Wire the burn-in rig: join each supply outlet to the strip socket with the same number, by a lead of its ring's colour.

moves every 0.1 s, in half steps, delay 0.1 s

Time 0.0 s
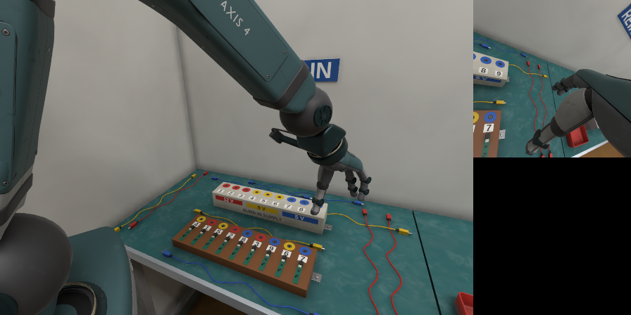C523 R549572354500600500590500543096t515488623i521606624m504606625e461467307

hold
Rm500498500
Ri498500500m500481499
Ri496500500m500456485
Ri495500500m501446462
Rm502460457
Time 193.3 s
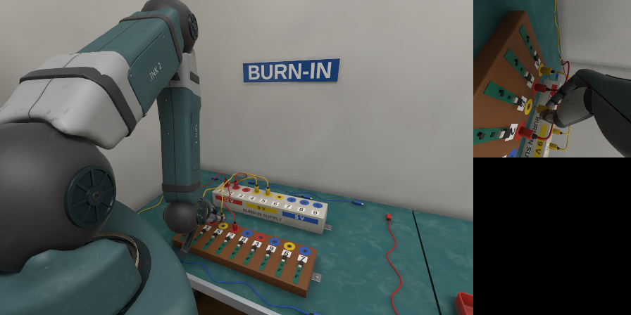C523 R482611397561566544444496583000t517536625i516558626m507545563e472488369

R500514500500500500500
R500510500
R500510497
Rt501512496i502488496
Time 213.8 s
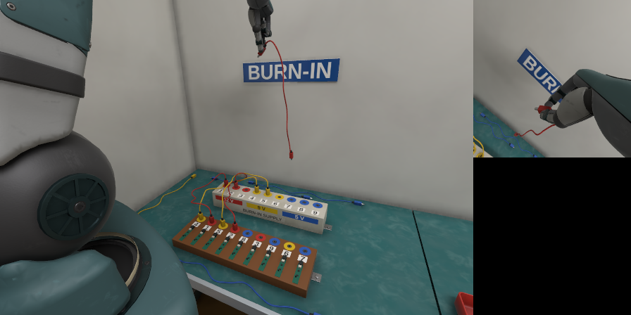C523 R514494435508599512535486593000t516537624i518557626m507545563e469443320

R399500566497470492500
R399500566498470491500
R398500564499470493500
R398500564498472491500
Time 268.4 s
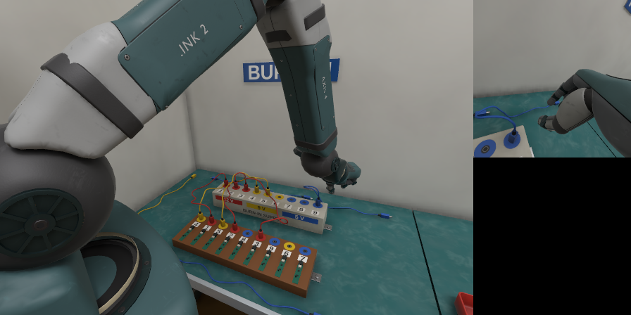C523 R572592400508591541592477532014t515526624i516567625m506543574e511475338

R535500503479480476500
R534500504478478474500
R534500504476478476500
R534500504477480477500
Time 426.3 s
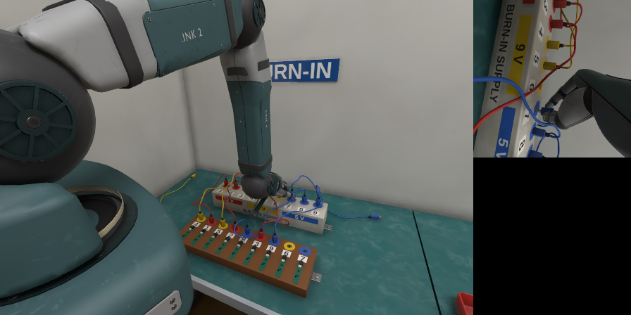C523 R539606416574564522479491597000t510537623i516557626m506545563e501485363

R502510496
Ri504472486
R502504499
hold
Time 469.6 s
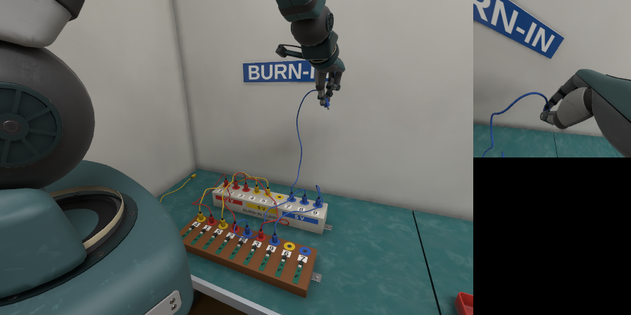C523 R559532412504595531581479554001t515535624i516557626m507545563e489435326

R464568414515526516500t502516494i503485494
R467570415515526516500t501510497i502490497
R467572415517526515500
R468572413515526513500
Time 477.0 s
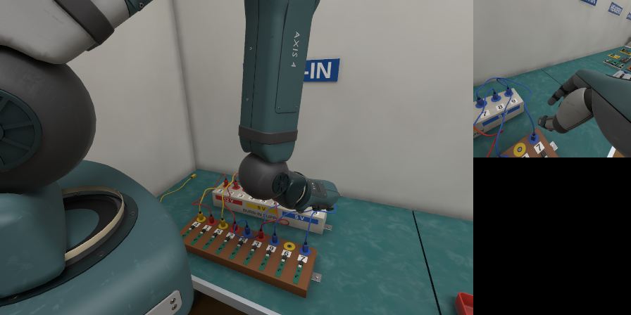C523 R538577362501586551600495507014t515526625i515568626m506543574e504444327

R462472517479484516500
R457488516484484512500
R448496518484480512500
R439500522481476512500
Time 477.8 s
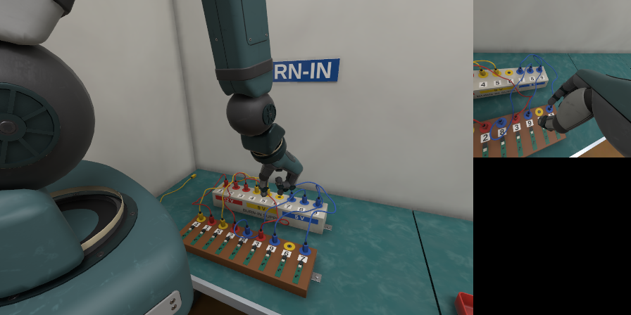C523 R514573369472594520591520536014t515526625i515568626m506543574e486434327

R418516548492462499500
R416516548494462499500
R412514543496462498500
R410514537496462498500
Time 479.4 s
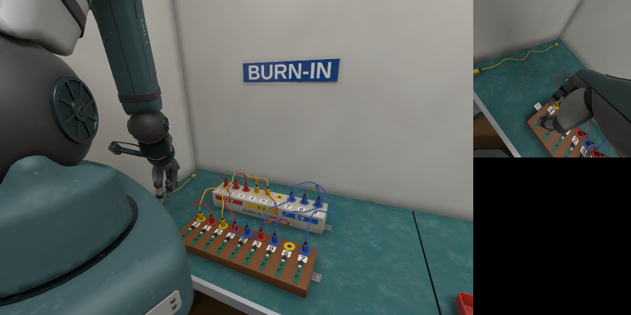C523 R442585389485598486511515598014t515526625i515568626m506543574e451444350

R424512516528474501500
R425512515530474502500
R415514521520470500500
R401518526509468495500
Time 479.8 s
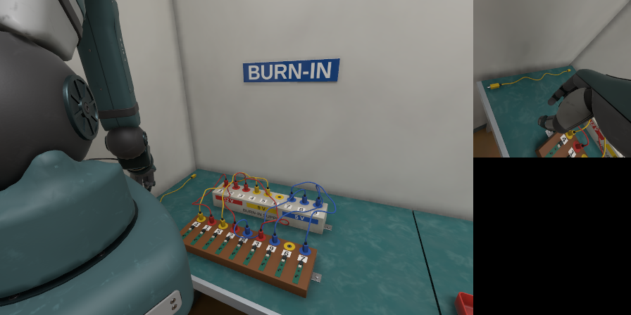C523 R427588393487599502491497600014t515526625i515568626m506543574e441451354

R391520529501466492500
R391524529500466490500
R400542524500468490500
R418566518500472490500
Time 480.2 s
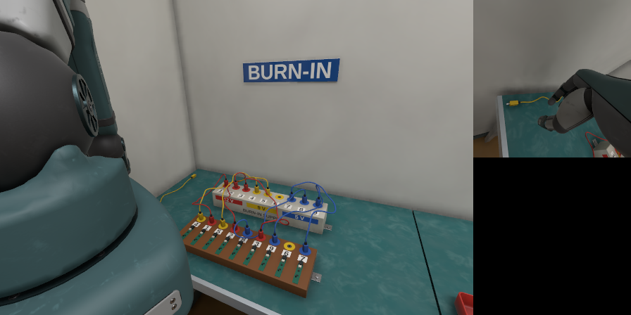C523 R405593400493600501466497594014t515526625i515568626m506543574e429458355

R444588513498478491500
R468598507499484493500
R484584502
R494560499502498499500
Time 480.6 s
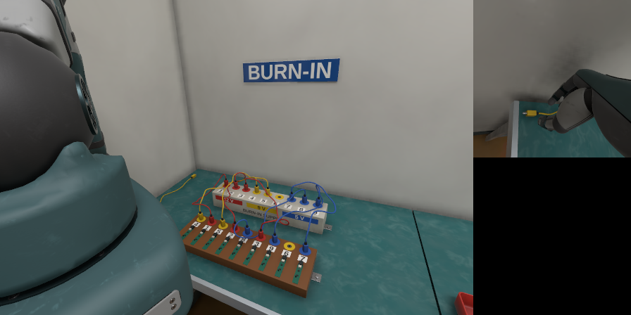C523 R395612402500600500453500588014t515526625i515568626m506543574e421475362

R499530498
R502510499500500500500
hold
hold
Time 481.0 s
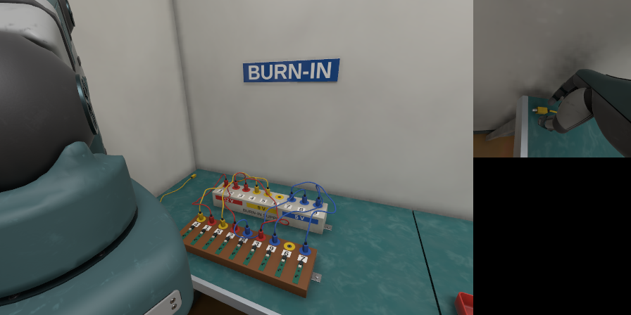C523 R394617402500600500452500588014t515526625i515568626m506543574e420478363

R498516507
R494530512
R495534509
R498528504
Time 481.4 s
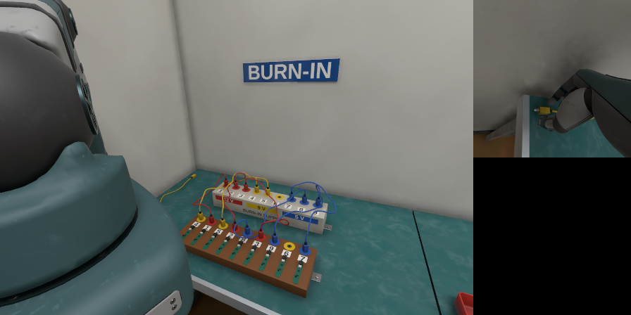C523 R394622404500600500452500588014t515526625i515568626m506543574e419483365

R500516500
hold
Rt500506500i500494500
hold
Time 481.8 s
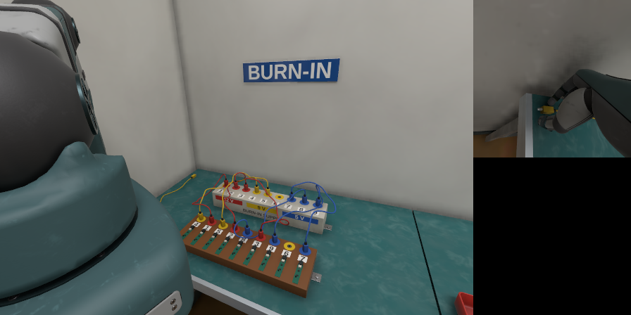C523 R393624404500600500452500588014t515526625i515567626m506543574e419485365

Ri501493500
Rt500506498i501492498
Rt501510497i502487496m500500497
Rt500501500i501495499m500500501
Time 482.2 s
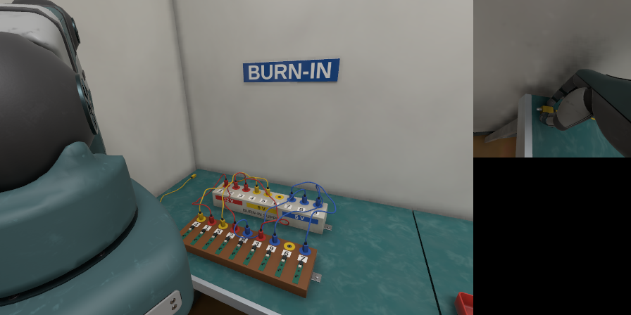C523 R393624404500600500452500588002t515535623i515561625m506543573e419485365

Rt501500500i500497499m500500501
Rt501505498i501493498m500500499
Rt501511496i502488496m500500497
Rt501509497m500500497
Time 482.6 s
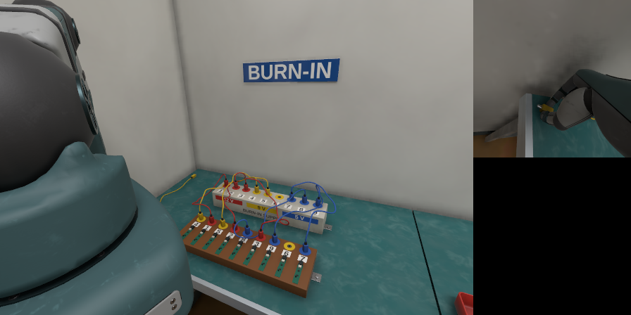C523 R393624405500600500452500588000t516537623i516560625m506543572e419485365

Rm500500497
R503502498498508504500t500507498m500500497
R504502499495516509500m500500497
R504502499493524513500t500508498m500500497
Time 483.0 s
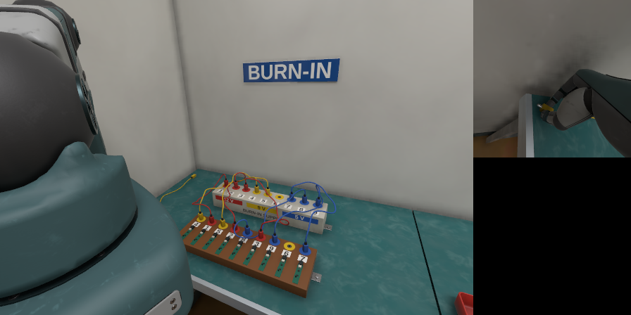C523 R393624404496600499457500590000t516536623i516559625m507543568e419485365

R504502499492528519500
R507502499493530521500m500500497
R507502499493530521500i502491497m500500497
R506502498494528522500t501507498i501492498
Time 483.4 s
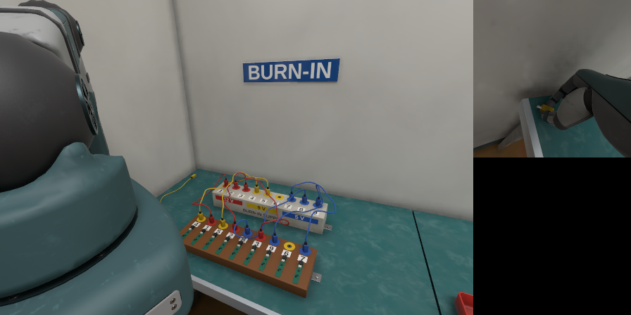C523 R394624404482598496477500597000t515536623i516559625m507544565e420486366

R506504498496528521500t501506498i501493498m500501498
R506504498497528522500t501505498
R508504497498528524500t502503499i501494498m500501499
R506506495500528526500i500495499
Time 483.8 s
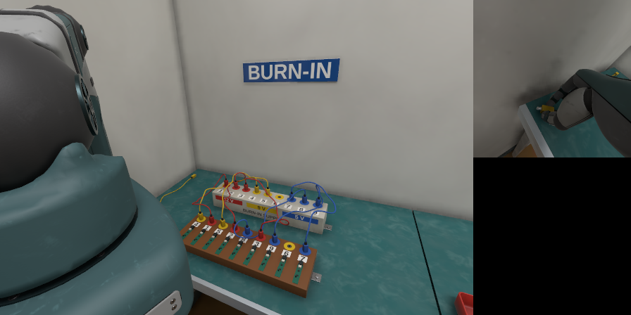C523 R394624404465594499497499600001t514537623i516560625m507545563e421488367

R506506495500526526500t502504499i500494498
R506506495501526527500t503505499i501492498
R505506496502524529500
R505508496505522529500
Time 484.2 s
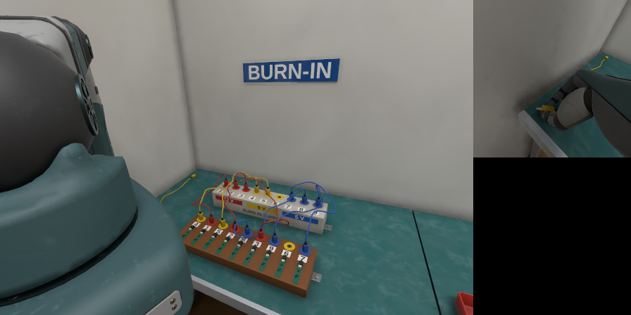C523 R394624404448585508515500599001t515537623i516560625m507545563e422493368

R504508495505522529500t502504499i500493498
R505508494506520531500t502502499i500495498
R505508496509518531500t502500500i500496499m500500501
R505510496509516531500t501500500i500497499m500500502
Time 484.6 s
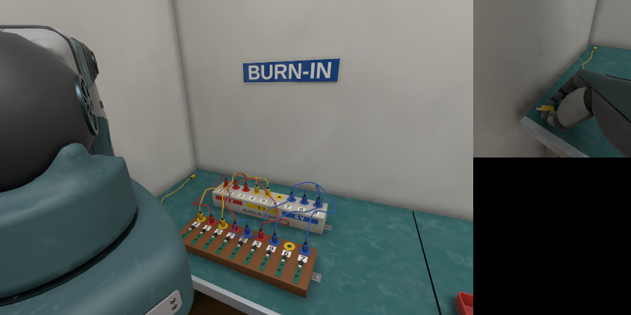C523 R395624404433572521529500596001t516536623i516560625m507545563e421501369

R504508495510514530500t501504499i501495498
R504508495508512524500t501506499i501493498
R502506496506508518500t501505499i501495499m500500499
R502504499503504510500t500501500i500498500m500500499
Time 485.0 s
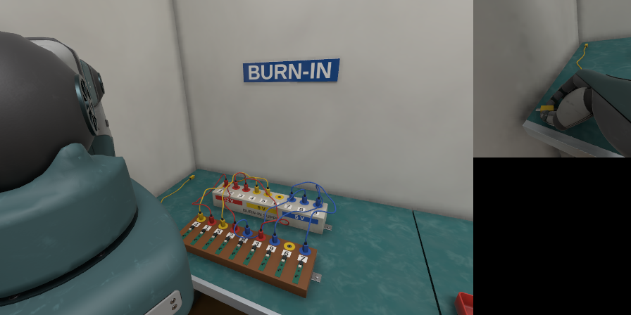C523 R395625403424557530537500593001t516536623i516560625m507545564e421510370

Rt500498500i500501500
Rt499496500i499503500
hold
hold
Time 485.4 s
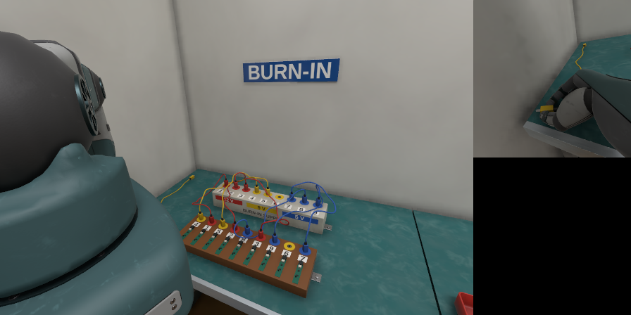C523 R395625404423556531538500593004t516534623i516561625m507545564e421511370

R502502499
R511502494500502500500
R518502491i499503500
R515502493499502498500t499498500
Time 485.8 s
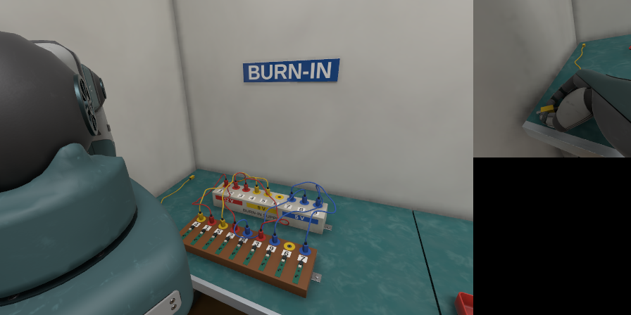C523 R396625403423556532538500592006t516533623i516562625m507545564e422511370

Ri499502500
hold
hold
Ri499502501
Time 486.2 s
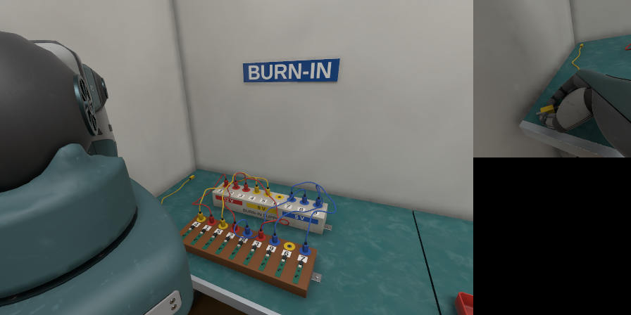C523 R397625403424556532539500592007t516532623i516562625m507545564e422511370

Rt499501501i500499501m499499511
Ri500498501
Rt499502501i500496500
Rt499503501i499500500
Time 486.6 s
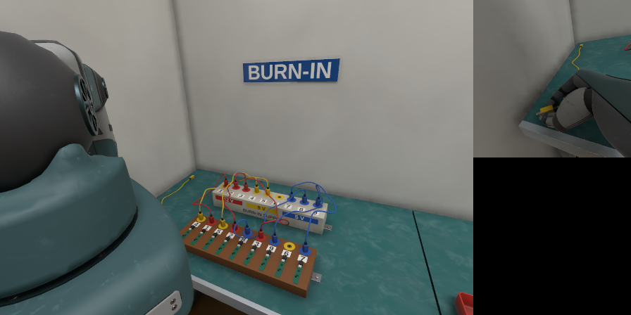C523 R397625403424556532539500592005t516532624i516561626m506543574e423511370

Rt499502500i500496499
Rt499506498i501492498m500500498
R501504502t500510496i502486496m500500497
Rt500512496i502487496m500500497
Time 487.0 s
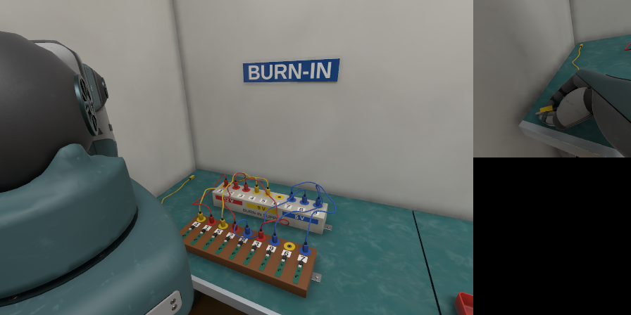C523 R397625403424556532539500592002t517534624i516558625m506544573e423511370

Rt499513496i501488496m500500497
R500496500498498494500m500500497
R500490500496494485500t499513496m500500497
R498482501494490479500t500511497i502491497m500500497
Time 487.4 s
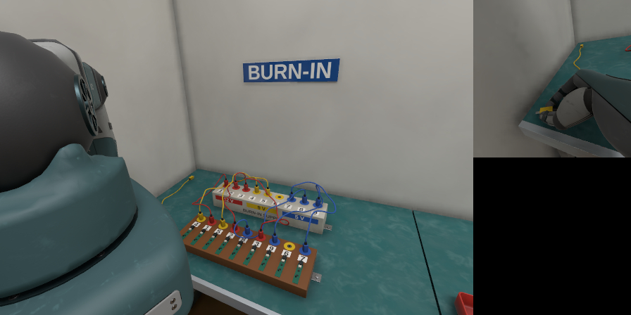C523 R397624403426560530537499593001t516534624i516557625m506544569e423508370

R498476504493488475500t500507498i501495498m500500497
R497474502491486472500t500506498i501496499m500500497
R497474502491484472500m500500497
R495474504491484472500i501494498
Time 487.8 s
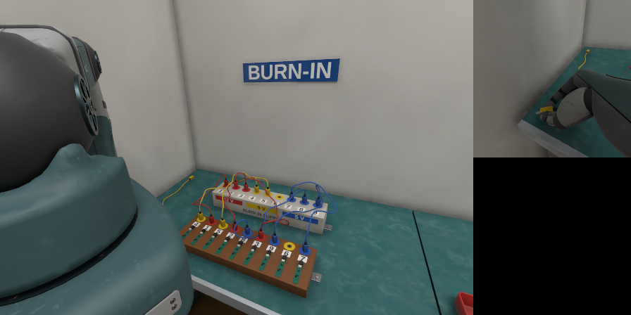C523 R397620403437575519528499596002t516534624i516559626m506544565e423495369

R497476502492484473500
R497482502494486479500t500505499
R498488501495490486500i500495499m500500501
hold
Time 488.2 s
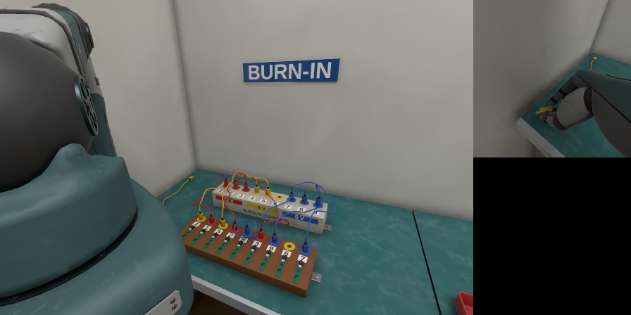C523 R397616403447584510518500598002t516534624i516558625m506544565e423486367

hold
hold
R505476504502500499500t500507498i501493498
R512450509503500498500t500509497i501491497m500501499
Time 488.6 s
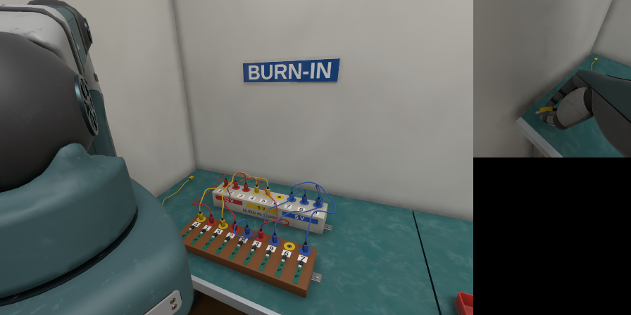C523 R397615403448585509517500598002t516534624i516558626m506544565e424483367

R521420514505500496500t500510497m500501498
R526402518505500494500t501511497i502490497
R528392519505500494500t501512496i502489496
R526392518505500494500t501514496i502487496
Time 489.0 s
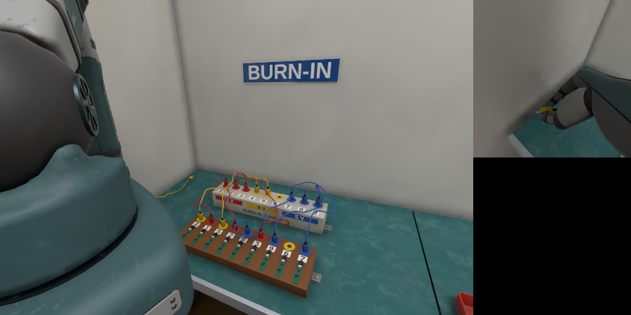C523 R403595407452587512517496598001t516535624i516558626m506545563e430465361

R526390518505500494500t501516494i502485494
R528390519504498492500t501513496i502487496m500500499
R529390521505498491500t500511496i502489496
R528390519507500492500t500509497i501490497
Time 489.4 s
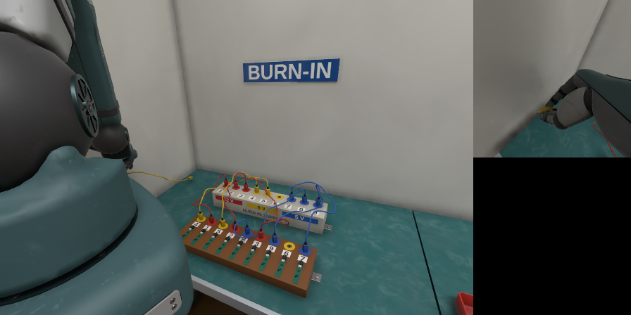C523 R408572411456589516516491598001t516535624i516558626m506545563e439446348

R529392518505500494500
R528392519504500492500
R528390519504500492500
R529390521504500492500
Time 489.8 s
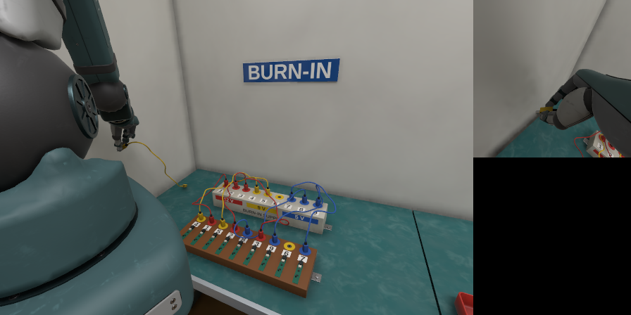C523 R414549415461590519516487598001t516535624i516558626m506545563e447432332

R528390519505500491500
R530390520505500491500
R532392518505500491500
R538394516505500491500
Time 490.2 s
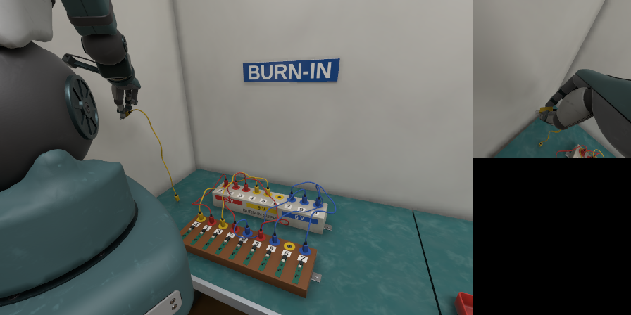C523 R421526419467592522514482597001t516535624i516558626m506545563e453425315

R547396514505502491500
R556402510505504491500
R568412503504506489500
R580420499504508489500
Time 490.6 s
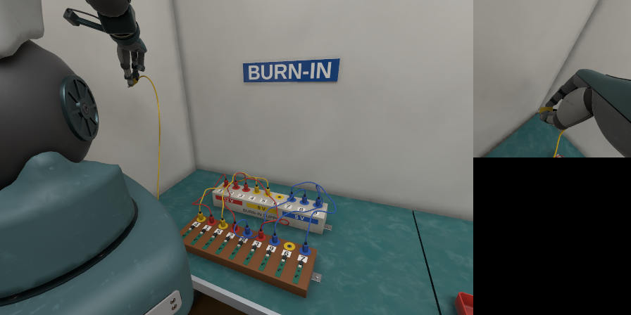C523 R432505421474593526515477596001t516535624i516558626m506545563e457423302

R591432493504510489500t501511496i502489496
R599444487503512488500t501514495i502487495
R607460481503514488500t501516494i503485494
R611474477503516488500t501518494i503484494
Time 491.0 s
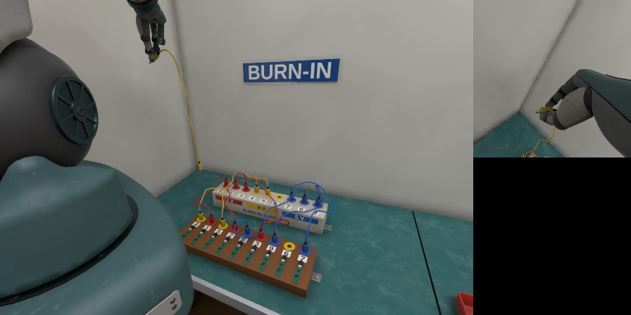C523 R452493419484594530521473594001t516535624i516557625m506545563e458422292

R613486476501518489500t501520493i503482493
R614492475501520489500t501522491i503480491
R615498472501520489500i504479491
R615502469501520489500t502521492
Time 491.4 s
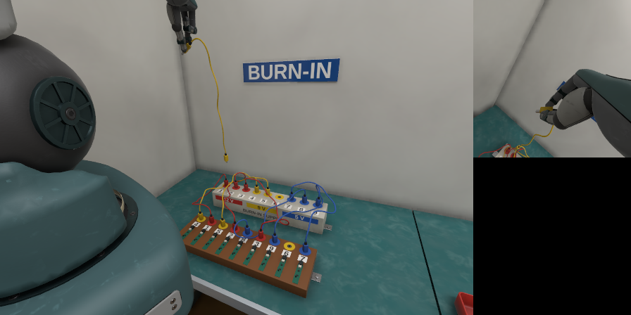C523 R475491414495594533531470590000t516536624i516557625m506545563e457422287

R617502468500522490500
R618502469499522488500
R618502469499520488500
R616502471499520488500
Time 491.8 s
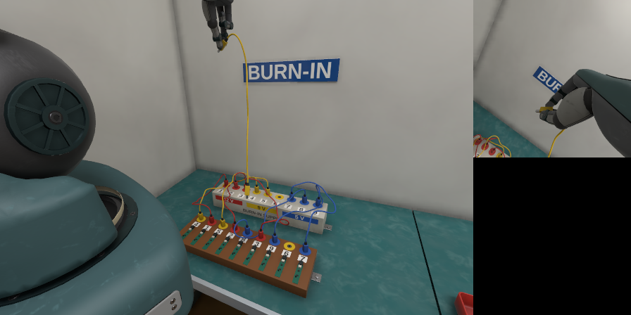C523 R499491407507594533542467585000t517536624i516557625m506545563e456422286

R615502469497520490500
R617502468497520490500
R618502469497520490500
R618504469497518490500
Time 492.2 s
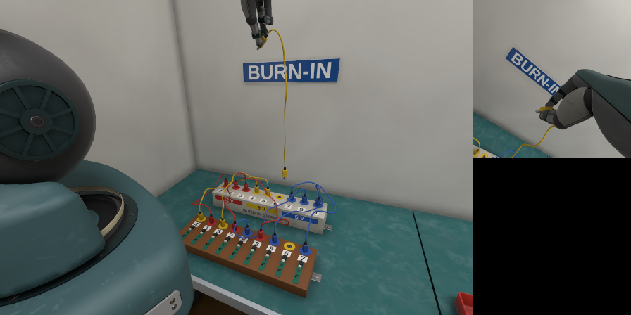C523 R522491401517594529551466579000t517536624i516557625m506545563e457422290

R618504469496518488500
R617502468496516488500
R617502468497516490500
R615502469495516491500
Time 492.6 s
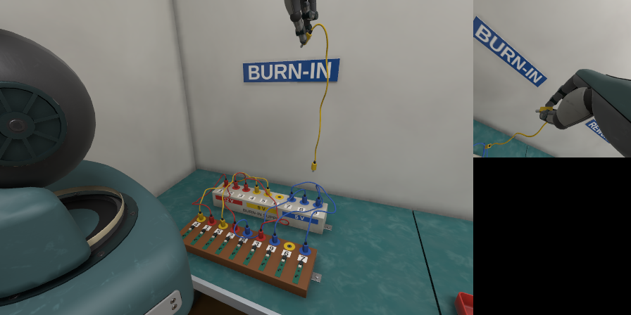C523 R546491395527593524558464573000t517536624i516557625m506545563e462422297

R615502469495514491500
R615504469494514489500
R615510469494512489500
R612520469494512489500
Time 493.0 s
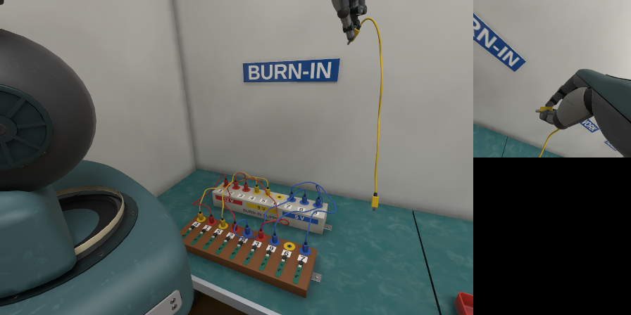C523 R569491389535592517562463569000t517536624i516557625m506545563e472424304

R606540471494510489500
R598560472491506489500
R580580479491504489500
R563596484493502491500
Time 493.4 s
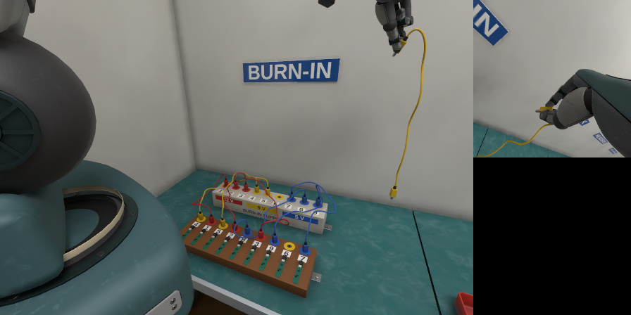C523 R589502384542590510563463568000t517536624i516557625m506545563e485428311

R546608487493500491500t500521491
R533612490493498491500t500518493i503482493
R516614498493494491500t500520492i503480492
R497608510493492491500t499514495i502486495
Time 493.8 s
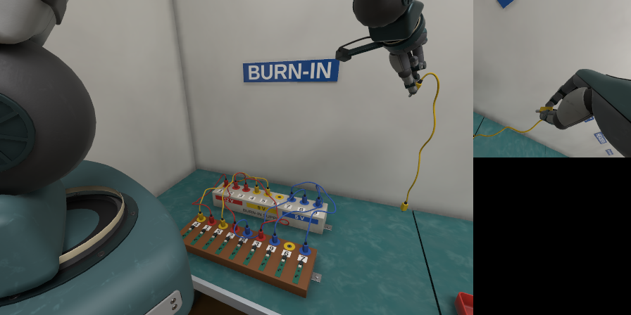C523 R596525382548588506560462571000t516536624i516557626m506545563e497436318

R462592527493486491500t499509497i502491497
R432572540493480491500
R413556547493478491500
R408548551494476492500
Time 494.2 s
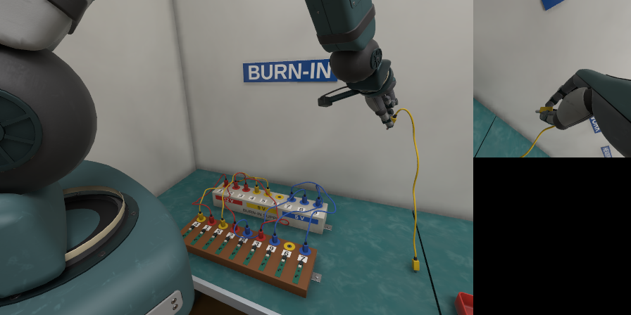C523 R585541389553584508547463580001t516535624i516558626m506545563e500440324

R406548552494476492500
R406546552494476492500
R405546554494474492500
R405546554495474491500
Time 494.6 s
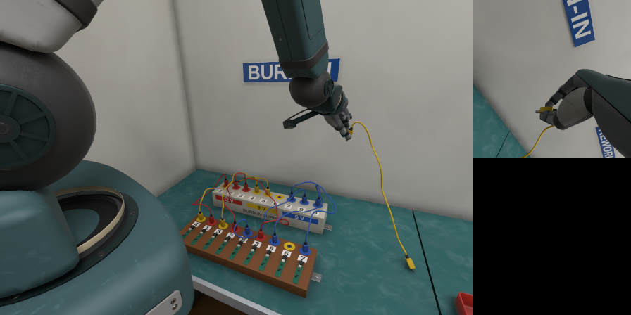C523 R566551400556581514530464588001t516535624i516558626m506545563e497442332

R406546555495474491500t500511496i501489496
R406546555495474491500
R405546554495474491500t500510497i501491497
R406548552497474492500
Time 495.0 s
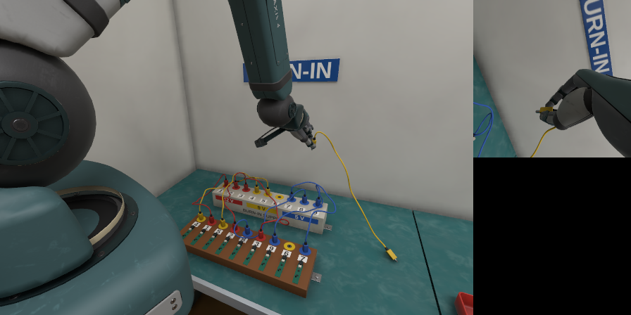C523 R546561411559578522510466594001t516535624i516557625m506545562e494447342

R413558547497476492500
R426574542498480494500t500512496i502490496
R449592529499486496500
R471604515500492497500
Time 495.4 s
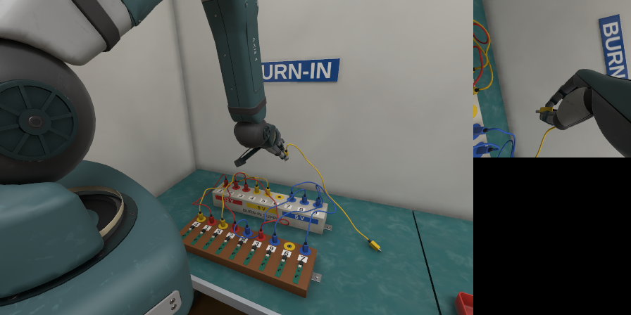C523 R532576420559575528495468595001t516535624i516557625m506545563e492459354

R488604507t500510497i501491497
R494600502
R497580500
R499558498
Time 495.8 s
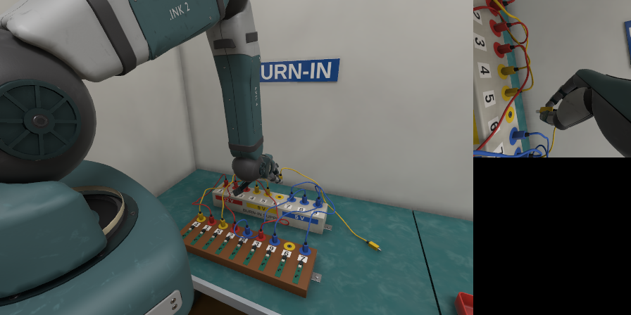C523 R530596421559575529494468594001t516535624i516558625m506545562e496477363

R500528500
R500510500
hold
hold
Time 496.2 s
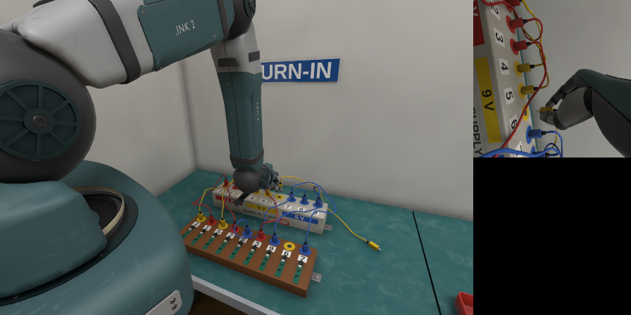C523 R530600421559575530494468594001t516535624i516558625m506545562e497481364

R497506502489496496500
R496514505481492495500
R498518504485494497500
R498520501
